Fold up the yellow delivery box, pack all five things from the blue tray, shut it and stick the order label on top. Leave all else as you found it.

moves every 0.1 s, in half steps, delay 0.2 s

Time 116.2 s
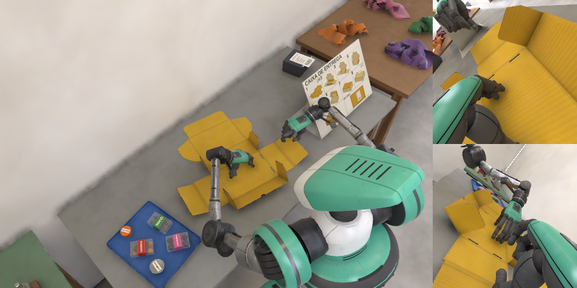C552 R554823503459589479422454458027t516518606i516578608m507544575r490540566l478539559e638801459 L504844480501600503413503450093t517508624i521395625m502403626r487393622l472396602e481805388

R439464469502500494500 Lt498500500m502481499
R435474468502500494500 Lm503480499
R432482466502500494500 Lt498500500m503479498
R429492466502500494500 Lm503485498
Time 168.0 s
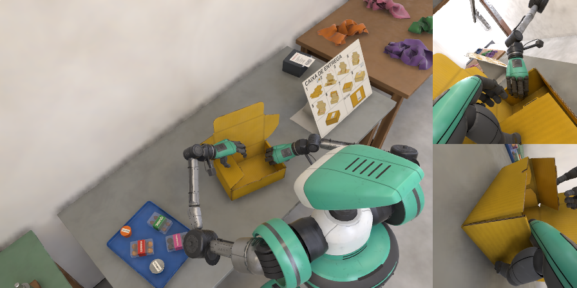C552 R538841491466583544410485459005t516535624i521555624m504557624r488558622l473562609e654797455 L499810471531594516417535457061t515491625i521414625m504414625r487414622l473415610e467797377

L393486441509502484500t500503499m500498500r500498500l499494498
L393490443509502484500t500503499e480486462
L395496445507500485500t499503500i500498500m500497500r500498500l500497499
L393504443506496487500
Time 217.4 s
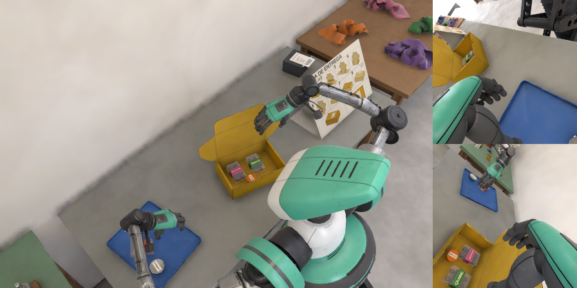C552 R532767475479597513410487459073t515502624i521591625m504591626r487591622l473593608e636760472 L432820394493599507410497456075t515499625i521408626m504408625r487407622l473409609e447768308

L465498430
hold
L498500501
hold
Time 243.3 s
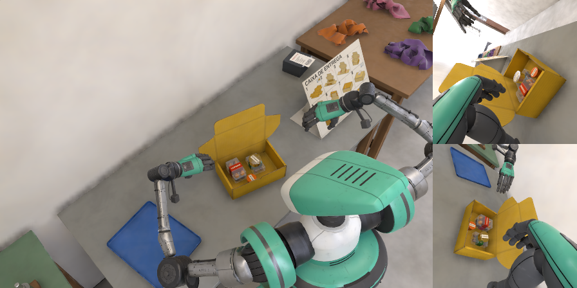C552 R575768475484597520402486489073t515502624i521591625m504591626r487591622l473593608e673761437 L462802453510588546406524474093t515508624i521399626m504399625r488398622l472400605e448793352

R470590576513464516500t500498500i500502500m500502500r500502500l500502499 L502500504
R470588573513464516500t500494500i500506500m500506500r500506500l499505498 L503500502
R468582569514462514500t500498500i500502500m500502500r500502500l500501499 L505496507502502501500t500502500i500498500m500498500r500498500l500497499
R453560560513460510500t500493500i500504501m500507500r500507500l499505497 L513490526502512501500
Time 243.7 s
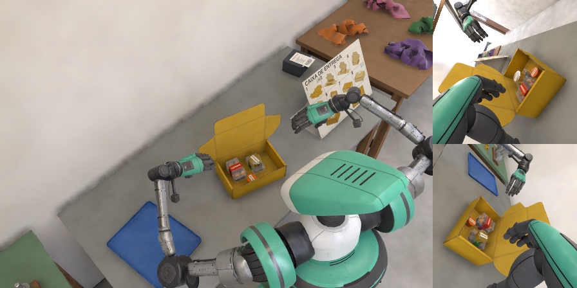C552 R568788491468592522410478461082t515498624i521595625m504596626r487596622l473597606e668770443 L462803453510588546406524474093t515508624i521399626m504399625r488398622l472400605e448793352

R435534550512458507500t500498500i500502500m500502500r500502500l500502499e397542559 L521486547503524502500t500502499i500497499m500497500r500497500l500497498
R418506542509456505500t500493499i500507499m500507500r500507500l500504498e381516564 L530482572503534502500t500503499i500497499m500496500r500496500l500497498
R410486536509458502500t500498500i500503499m500503500r500503500l501500500 L533478584503538505500t500502500i500498500m500498500r500498500l500498499
R423484536506472499500t500496499i500506498m500505500r500505500l500503498 L521484580502528504500t500502500i500498500m500498500r500498500l500499500
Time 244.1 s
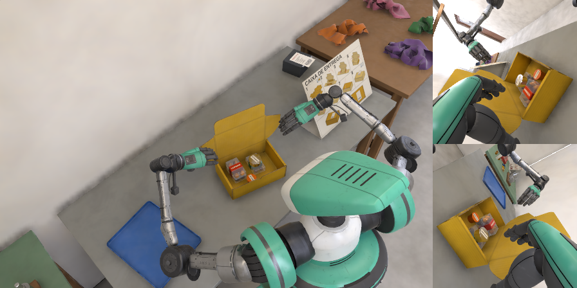C552 R555799503455588517429476434093t515492624i521600626m504601626r487601622l472601604e650783454 L466800461515587547404523487096t515510624i521396625m504397625r488396622l472398603e449793360

R446490539503488500500l500502499 L505490565502512501500
R473496525l499503499 L498496534502504501500l499500500
Ri500503499 L500496510l500499500
hold
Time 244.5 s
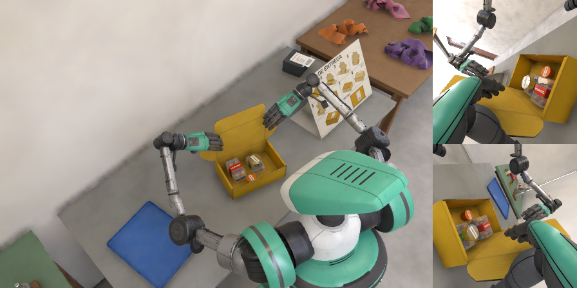C552 R540796511452587511442478421096t514488623i521603625m504606626r487607622l472604602e625780464 L469798477521587544403522504096t515512623i522395624m504394626r487393622l472396603e455786384

hold
R489500491502502501500t500502500i500499500m500498499r500498500l500499500 L510502503503498500500t500498501i499502501m500502500r500502500l500501500
R478500483t501505502i500496501m500498500r500495500l500498501 L523502506503496500500t500497501i499504502r500503500l500502501
R482500478500504500500t500503501i500498501m500498500r500498500 L527502501501494498500t500496501i500506502m500501500r500504500l500503502
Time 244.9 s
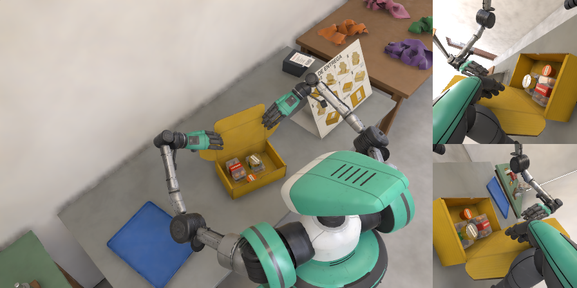C552 R540796511452587512442479422096t515488623i521605624m504606626r487607622l472603603e624780464 L470797477521587545402521504096t515512623i522394624m504394626r487393622l472396602e456785385

R492498478500506500500t500507502r500495500l500499501 L522500495498494499500t500488503i500510502m500503500r500508500l500505503
R496496479497506500500t500519503i500498500m500496500r500496500 L519498492498494499500t500477504i500513502m500506500
R495498481496506499500t500534504i500490502m500493500 L519498492498494499500t499473505i500512502m500506501
R494498482496506499500t499541503i500486503m500491501 L519496495497494498500t499464504i500513501m500507501
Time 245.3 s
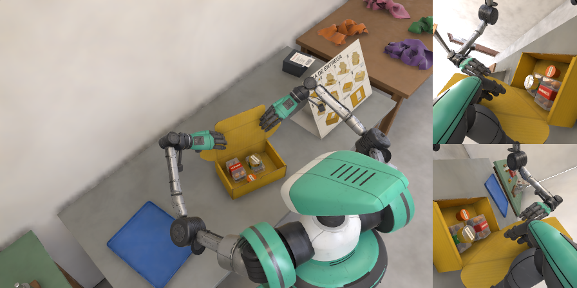C552 R537796507453587514439479424096t516487623i521600626m504604626r487602622l473600605e626782463 L474798477519587546402521500096t517512623i521403627m504397625r488400622l472400605e456788383

R495498483497506500500t499530501i500494501m500495501 L518498494497494498500t498474502i500507500m500503500
R500496487498506499500t501517498i500496500m500496500r500497500l499498501 L512498491497494498500t501482500i500508499m500505500r500503500l500503502
R500496487497508498500t501510498i500497500m500497500 L509498492497494498500t501488499i500505499m500504500
R499496489496508499500t501502499i500499500r500497500l499498501 L508498493497492498500t501488497i500506498m500506499r500504500l499504502
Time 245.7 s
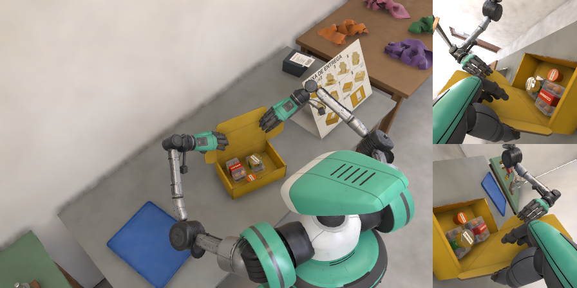C552 R537796504454587514435477428054t515522626i521586629m504596626r487599622l473600605e629783462 L477797475518587545403522494056t515482627i521417628m504404626r488403622l473402605e455790381

R499496492496508499500t500492499i500501498m500494499r500492500l499493503 L508498493497492500500t501486494i500510498m500511499r500507500l499506502
R499496492498508499500t500482499i500508497m500496499l498496502 L507498495497492500500t502473488i500526494m500529497r500512500l499510502
R499498492498508499500t501485498i500504497m500494499r500492500l499494502 L507496498497490498500t502480492i500521496m500521498r500513500l500510502
R499498494497510500500t502489499i500501498l499493502e514496498 L507496498497490498500t502493497i500507499m500511499r500507500l498507502
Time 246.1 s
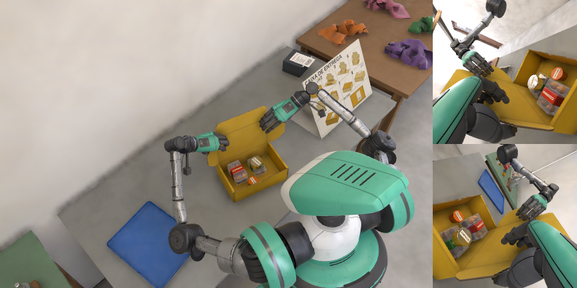C552 R537795502455588515431476432054t514519625i521584628m504591626r487593622l473596607e631784462 L478797474516588544403523489036t515472625i521427625m504414625r488409622l474407608e455791378

R499498494497510500500t502507499i500503500m500499500r500498500l499495502 L505496497498490499500t501508502i500491502r500508500l499511501
R501498493498508499500t503522499i500498501m500498500 L505496497498492499500t500522503i500479503m500491501r500503500l498507501
R501500493497508498500t503534495i500492501m500495499l499498501 L505498497498492499500t501514503i500489502m500498501r500508500l498511501
R498500496497510498500t503530494i500488500m500494499 L505500497497492498500t502515501i500490501m500494501r500501500l497504500
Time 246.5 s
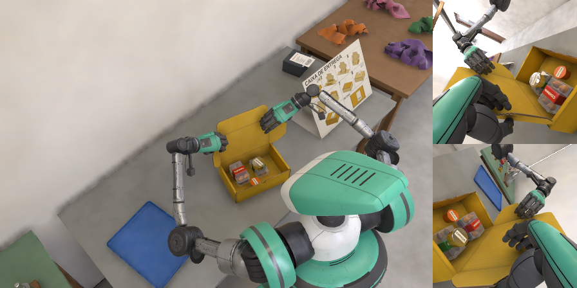C552 R536795501457589516427476436065t514509624i521590626m504587625r487587622l473591608e634783461 L479797473514589544404524483019t514468622i521437624m504430624r488421622l475416609e454792377

R497498495498508499500t503527492i500486498m500490499r500498500l499497501 L504500495497492498500t503507501m500498501r500501500l497504500
R497496495497508500500t502521493i500488497m500489499r500493500l498491501 L504500498498492499500t503508500i500495500m500495500r500496500l497498500
R497498495497508500500t502514496i500491498m500490499r500490500l499491501 L504500498498492499500t503501500i500499500m500499500r500500499l497500500
R498498496498508499500t501503500i500497499m500495500 L504500498498492499500t502498500i500501500m500501500r500502500l498501500
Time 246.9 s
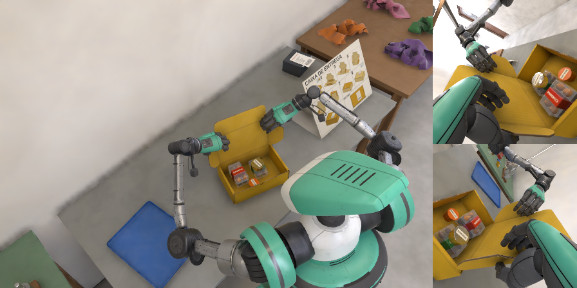C552 R537795500459589517424476440030t516534621i521578626m504580624r487587622l474591608e635783460 L480796473513589543406524478046t513486624i521425625m504424625r488424622l473423609e454793375

R498498496498508499500t500489504i500501501m500499501r500493500l499492500 L506500499497494500500t502486499i500507499m500504499r500507500l500506500
R498498496498508499500t499481505i500503502m500502502r500495500l499493500 L503500500497494500500t502475496i500512498m500506499l500505500
R498500496498506499500i500500501m500499501r500494500l498493501 L503500500498492499500t503465492i500516497m500508498l500504500
R498500496498506499500t501490502l498493500 L506500499498492499500
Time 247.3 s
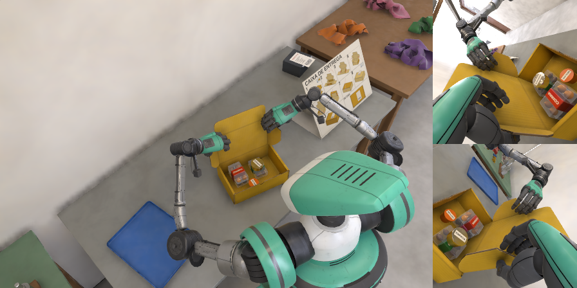C552 R536795499460590518420475446023t515533622i521571625m504572624r488576622l475580609e637784460 L481797473511590542407524472043t515485624i521427625m504425625r488427622l473425609e453793374

R498502496498508499500t502498500i500497500l498497500 L507498498500492500500t502476492i499511497m500509498r500503500l499504500
R498502496498508499500t502507499i500498500r500494500l498495500 L507498501500492500500i499508498m500509499r500508500l499508500e495496491
R498502496498506499500t503521495i500492498m500497499l498494500 L507498501498494499500t501490497l499508500
R497500498498506499500t504531491i500487496m500494498 L504498501498494499500t501493498m500503500
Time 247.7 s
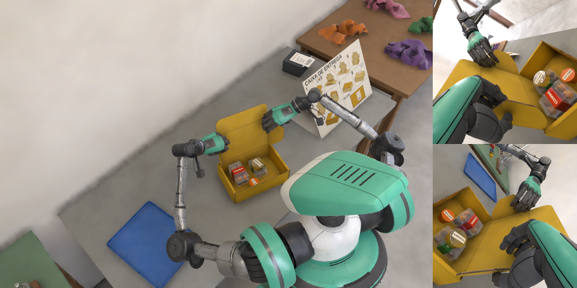C552 R536795498462590519417476450037t513519625i521570625m504571625r488571622l474574609e638783460 L482797472508590542409524466003t516457619i520443622m504435623r488431622l473428609e453793372

R496500499498508499500t504531490i500487496m500493498 L504500501498494499500t502489496i500507498m500504500r500505500l499505500
R497498498497508500500t504524491i500490497m500494498r500499500l499497500 L504498501498494499500l499503500
R495496496497508500500t502515494i500494499m500495499r500496500l499495500 L506498499498492499500t502487495i500509498m500504500r500505500l499503500
R495498496498506499500i500492498m500495499r500495500l499494500 L507496501498492499500t502485493i500509497
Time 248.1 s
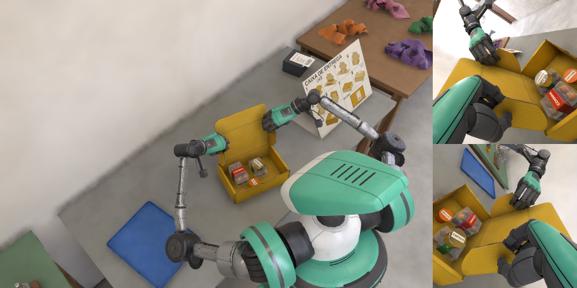C552 R535795498464591520414476454003t516543619i521557622m504565623r488566622l474569609e639783459 L483797473507591541411524462000t516457620i520443622m504441623r488439622l473436609e452793371

R495498496498506499500t502513495i500491497m500496500r500495500 L506498502497494500500t502483492i500512496m500504499r500503500l499502501
R495498496498508499500t502515494i499490497m500496500r500496500l498496500 L503498502497494500500t502482492i500513496m500505499r500504500l499503501
R495498496498506499500t503516493i499489496r500497500 L504498501498494499500t502481491l498502501
R500500497498504499500t503516493i499488496m500497500r500497500l498497500 L501498498t502480491i499513495m501505499r500505498l497502500
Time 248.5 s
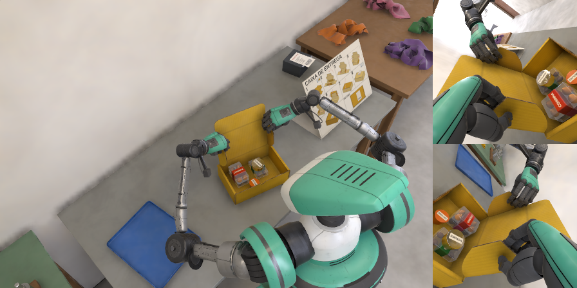C552 R534795498465591521412476459000t516544620i521557623m504559622r488561622l474564609e639783459 L483797473505592540413524457000t516457620i521444623m504443623r488442622l474439610e452793371

R503502500t503517492i500487495m500496499r500497500l498497501 L498498496500498500500t502478490i499515494m501506499r500505498l497502500
hold
Rt503518492i500486495r500495498 Lt503478489m500506498l498501500
Rm501496499r501494498l497498499 Li498516493m500506497
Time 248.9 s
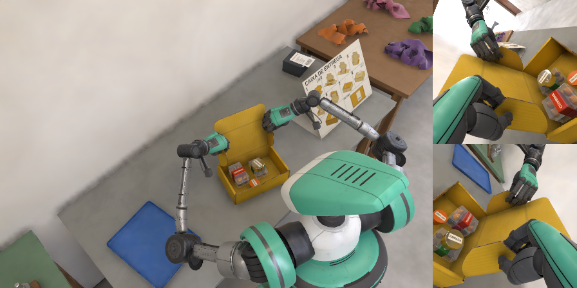C552 R535795497466592521411476462000t515544620i521556623m504558623r487558622l474562610e639783459 L484797473505592540414524455000t516457621i521445624m504444624r487444622l474441610e452793371

Rt504519491m501495499l497497499
R502504497502500501500t504520490i499486494r501495498l497498500 L500500497503500500500
R509510479513500510500 L509506482516500502500
R515516461524498519500 L519512464529500505500
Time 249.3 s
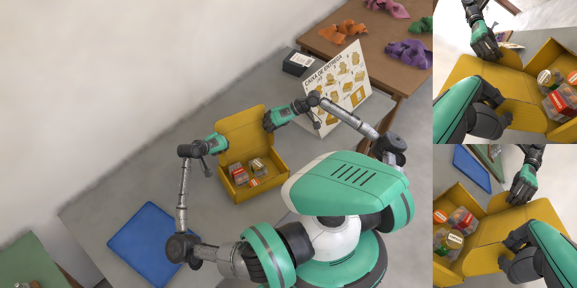C552 R535795497466592521411476461000t515544621i521556624m505557624r488557622l474561609e639783459 L484797473505592540414524455000t516457621i519445625m504445625r487444622l473441610e452793371

R518522451527496524500 L526518454536502506500
R517526450524496524500 L528522455536504503500t503477488l497500500
R514530453523494523500t504521489r500497499l496499500 L527526460533506503500
R513534454521492522500 L525530461530510504500
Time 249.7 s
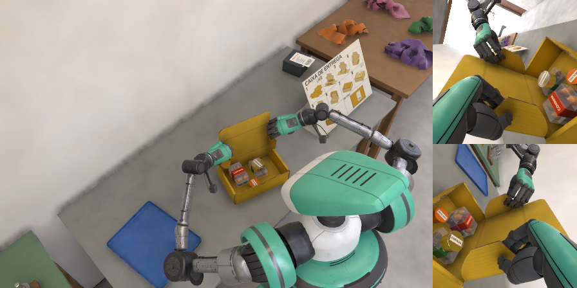C552 R537797491455583534415471456000t516544621i522556624m505557624r488557622l475560610e650785452 L487799467502583556413529461000t516457621i518445625m504445624r487445622l473441610e451798358

R513540457521488519500i498485493r500499500l495500500e545498459 L524536463528512504500t504476488i502517492r501502500l496499500
R514542460520486516500 L523538465526512505500t504477489r500501500l495499501
R513546462520486513500 L523542467523512506500
R512548466520486513500t507522489r500496498l493501501 L521548471522514507500
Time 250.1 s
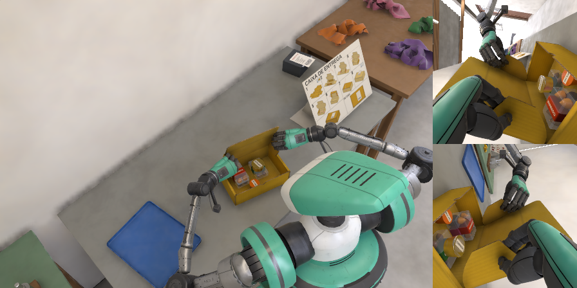C552 R540803482438564546424466444000t514544621i521556624m505556623r488555622l476559609e663785442 L491805458503564577409534475000t515458622i523445625m504446624r488446622l475442609e454802340

R509552469520486510500 L520552475521514509500t506474487i493515493m500503499r501504498l493500500
R510554472518486509500 L517554478518514509500
R507556475519488508500t510522489i500484493m500498499r500499500l491501500 L516556482517514511500t510473486m500502499r501504498l494501500
R506554479518488506500 L512550484517514511500
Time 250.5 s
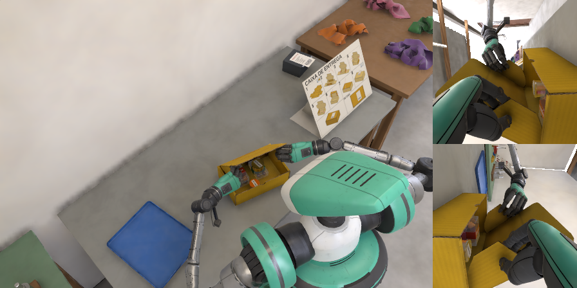C552 R543811476429548551432470433000t511543621i520556624m505556623r487554621l476559610e668789434 L494813452504548588405530488000t511460622i522446625m504447624r488447621l474442610e460808329

R502538484509492502500t512523489 L510534490509510505500t513473486i501517492r500502499l494499501
R498518493t511524488 L508516496500506500500
hold
L507506501t513473486r500501500l494501500
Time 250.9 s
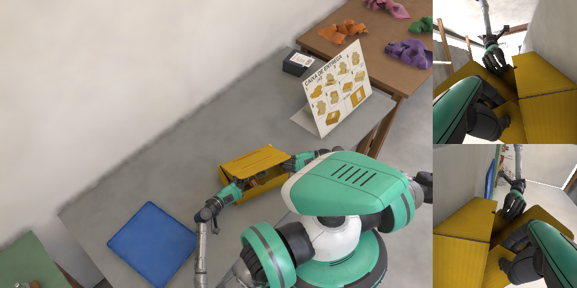C552 R545818473424537553437476426000t513542621i521556624m505556623r487554621l474560609e668798425 L495820449506537593403524496000t511459622i518445625m504446624r488448621l473442610e469814324

Rt511521490i499486494m500499499l492500501 Lt510480491i501513494m500502499l498500500
Rt511516493i499489495m499500500r500500501 Lt503493498i501505499m500501500r500501500
Rt508511496i499492497m500501500l496500501 Lt499501500i500499500m500499500r500499500l500499500
Rt500504499i500497499m500500501r500501500l499500500 Lt499501500m500498500r500498500l500498500
Rt496499500i501500500m501500500l500502500 Lt500501500i499499500m500497500r500497500l500497500
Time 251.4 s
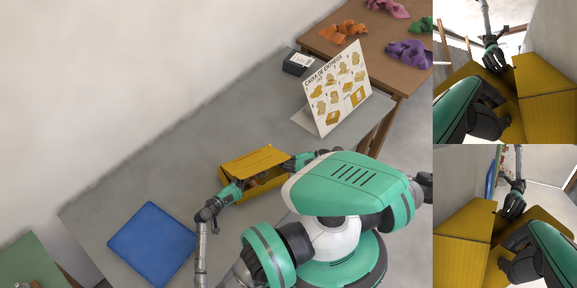C552 R545818473424537553437476426000t515542621i521556624m505556623r487554621l473560610e668799425 L495820450506538592403524497000t513459622i519445625m504446624r488448621l473442610e469814324

Rt496499500i501501500m500501500r500502499l500502500 Lt501501500i499498500m500497500r500497500l500496500
Rt497498500i501501500l500504500 Lt501501499i500498500
Rm500502500l501501499
Rt500498500i500502500m500503500r500503500l500503499 Lt501501499i500498500m500498500r500497500l500498500
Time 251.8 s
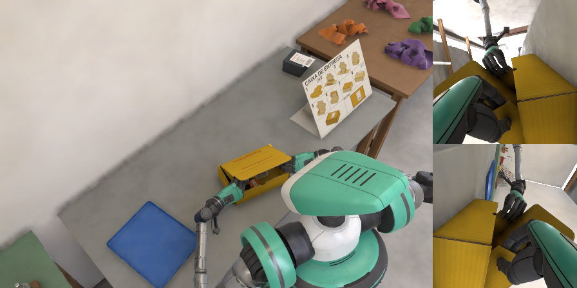C552 R544819472424539551438475426001t515541622i521558625m505556624r487555621l473561610e668798425 L496821449508539592403525497005t511463623i518443625m504443624r488445621l473439611e469814324

R501500498t500497499i500503500m500503500r500504500l500503499 L501500498t502505501i501496500m500494501r500492500l500495499
R504498495t501495501m500503501r500507500l499505500 L501498496t503506502i502495500m500494501r500492500
R514494486t501489501i500507500m500508501r500510501l499508500 L503494480t503509502i502492500m500491501r500490500l500495499e496486479
R524490476497500500500t501492502i500504500m500505501r500507501l499504500 L503490464498500499500t502505501i502496500m500496500r500495500l499497499
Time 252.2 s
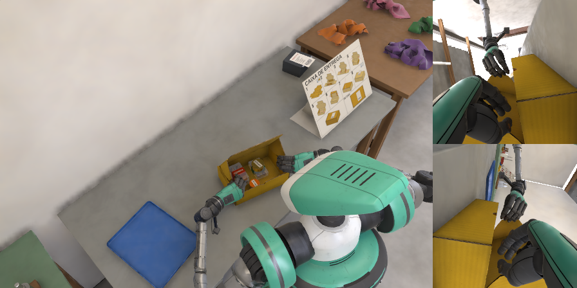C552 R544819472424540551438475426006t513538622i521560625m504559624r487558621l474564609e668798426 L496821449508539592403525498009t512465622i518440625m504441624r488441621l473435610e468814324

R533486480488502503500t501489502i500509501m500509501r500509500l499507500e527470478 L491486460493498489500t501508501i501492501m500492500r500492500l499493500
R539484495476504504500t501495502i500503501m500503501r500503500l500501500 L476486466486496476500t500503501i501497501m500498500r500497500l499497500
R542484515462506506500t501492501i500508501m500508501r500507500l500506500 L459486478482494465500t500507500i500493500m500493500r500493500l500493500
R542486531454508507500t500498500i500501500m500502500r500501500l500501500e505506481 L446486488475492460500t500502500i500498500m500498500r500498500l500499500
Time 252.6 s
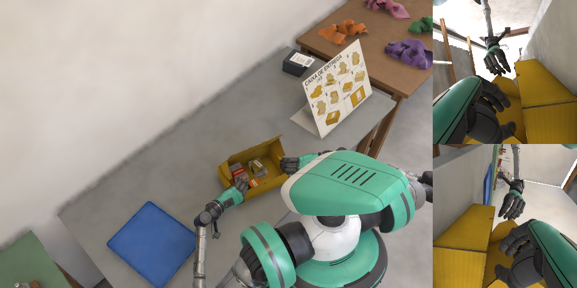C552 R549817469424541550437472427023t514528624i521566625m504566625r487568622l473571609e672794422 L496819443509541591404528497025t515473624i521433625m504433625r488432621l473430609e468810318

R538478535453508504500t500493500i500506500m500506500r500506500l500506500e500508490 L442486495471492459500t501507500i500493500m500493500r500494500l500494500
R533468536454506500500t500499500i500500499m499500500r501500500l500499500e499502502 L443484504470494464500t501502500i500498500m500498500r500499500l500499500
R520446539458504495500t500494500i500506500m500506500r500506500l500505500e497486526 L444484522465498473500t500507500i500494500m500493500r500494500l500493500
R509426540463500489500t500499500i500501500m500501500r500501500l500501500e497462549 L446486539459504481500t500502500i500499500m500499500r500498500l500498500
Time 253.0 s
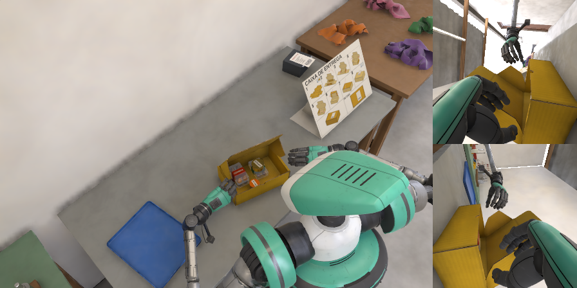C552 R557815472424551541436451441034t515523625i521572626m504572625r487572622l473575609e674793418 L487817439516551584414549487035t514478624i521428625m504428625r488427621l472425609e467808316

R499416540470496484500t500493500i500507500m500507500r500507500l500507500e493446563 L450488550459506488500t500507500i500494500m500494500r500493500l500494500e444468581
R493412538475496483500t500489500i500510500m500510500r500510500l500510500e483456563 L454490555462506496500t500511500i500490500m500490500r500489500l500490499e465488592
R493412535476496481500t500496500i500503500m500503500r500503500l500503500e467486561 L464494561466506498500t500504500i500496500m500496500r500496500l500496500e481500602
R493410535476496481500t500494500i500505500m500505500r500505500l500504499e446512565 L475496570472506500500t500506500i500494500m500494500r500494500l500495500
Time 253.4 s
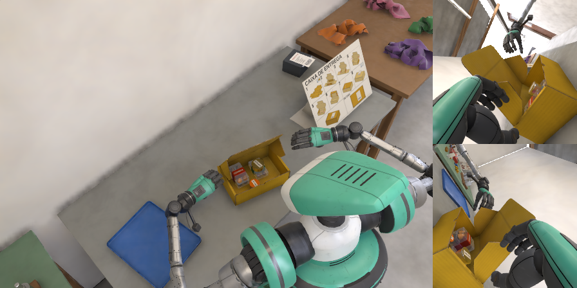C552 R561800481429567522431440459044t515518625i521576626m504576626r488577622l473579610e673786428 L475814446529571565425559470046t515484624i521422626m504422625r487422621l472419609e455801329

R491410534478496483500t500492500i499508500m500508500r500508500l500504499e431524568 L484498579476506501500t500501500i500499500m500499500r500499500l500499500
R493440522486496489500t500486500i500514500m500514500r500514500l500510498 L494506592482506504500t500507500i500493500m500493500r500493500l501496499
R497476508l500508498 L507514605485508506500t500502500i500499500m500499500r500499500l501500500
Rl500506498 L529518602489508507500t500506500i500494500m500494500r500494500l499493498
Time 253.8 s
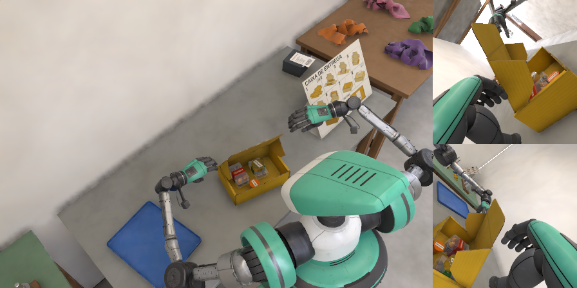C552 R560784487437577508425443465057t515510625i521583626m504583626r488583622l473585609e663786442 L469814458532582547424552462061t515491624i521415626m504415625r487414621l472411609e452800353

L551520591492508507500t500502500i500498500m500498500r500498500l499495499
R501498498l500502499 L571524574496508505500t500508500i500492500m500492500r500493500l499492497
L587526564502506501500t500511500i500489500m500489500r500489500l500492496
L590532553503506500500t500514499i500486499m500485500r500486500l500490495
